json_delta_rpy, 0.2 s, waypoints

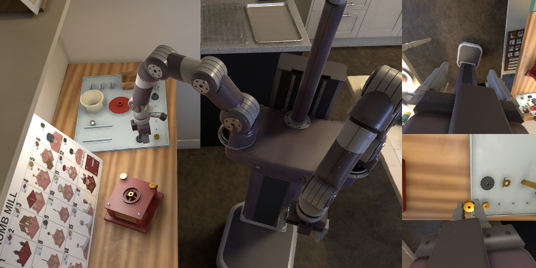R -9 -591 89, -1 -1 -100, -85 -53 1, 25. L 345 56 336, 0 0 -100, 0 -100 0, 94. Base. Camera 819 -91 1292, -60 -18 -78, -29 96 0

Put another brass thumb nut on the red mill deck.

{"right": {"position": {"x": 44.2, "y": 0.1, "z": 14.1}, "rotation": {"roll": 0.3, "pitch": -0.1, "yaw": 21.4}, "grip": 0.22}, "left": {"position": {"x": 0.0, "y": 0.0, "z": 0.1}}}
